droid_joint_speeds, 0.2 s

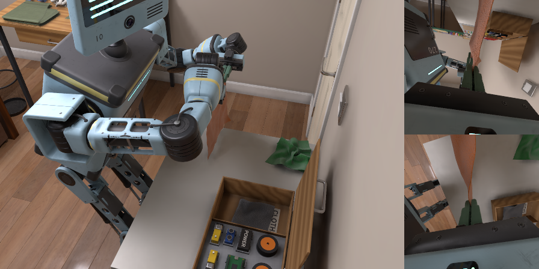R joints 121 3 -85 102 98 -92 9, 363 76 256, -1 4 -100, 100 0 -1, 2. L joints 25 46 17 113 130 -90 116, 365 285 264, -1 -98 -17, 100 -3 6, 2. Torso joints 436. Base. Camera 642 -878 1096, -22 69 -69, 96 29 -2

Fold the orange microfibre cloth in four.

[0.03, -0.06, 0.00, 0.05, 0.03, -0.04, 0.11, 1.00, -0.27, -0.21, 0.20, -0.04, 0.28, 0.02, -0.02, 1.00, 0.000, 0.000, 0.000, 0.00]
